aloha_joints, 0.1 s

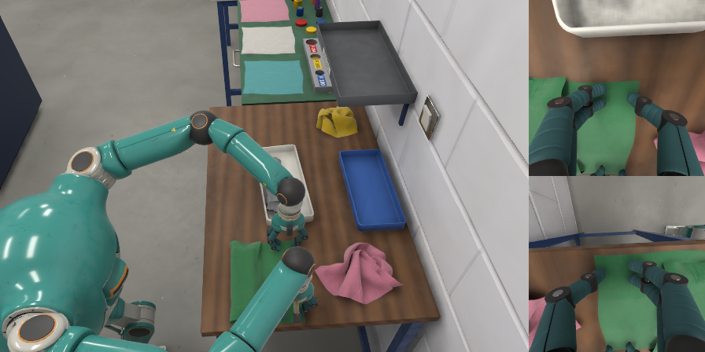R joints 111 45 -67 72 89 -97 -129, 608 -105 17, -1 0 -100, -100 -1 1, 31, tips 0 -24 145, 12 24 146, -12 23 147. L joints 130 45 -101 70 -67 79 47, 611 99 17, -2 0 -100, 100 -1 -2, 29, tips 0 23 145, 12 -22 147, -12 -23 147. Torso joints 367. Base. Camera 516 -571 1045, 3 68 -74, 100 -6 -1
[2.264, 0.784, -1.764, 1.217, -1.166, 1.373, 0.818, 0.23, 0.000, 0.023, 0.145, 0.012, -0.022, 0.147, -0.012, -0.023, 0.147, 1.943, 0.780, -1.166, 1.257, 1.548, -1.684, -2.246, 0.24, 0.000, -0.024, 0.145, 0.012, 0.024, 0.146, -0.012, 0.023, 0.147, 0.367, 0.000, 0.000, 0.000]

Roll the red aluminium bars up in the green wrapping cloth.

[2.261, 0.783, -1.765, 1.215, -1.165, 1.372, 0.816, 0.24, 0.000, 0.024, 0.146, 0.012, -0.022, 0.147, -0.012, -0.022, 0.147, 1.942, 0.779, -1.167, 1.255, 1.548, -1.684, -2.248, 0.22, 0.000, -0.023, 0.145, 0.012, 0.022, 0.146, -0.012, 0.021, 0.146, 0.367, 0.000, 0.000, 0.000]
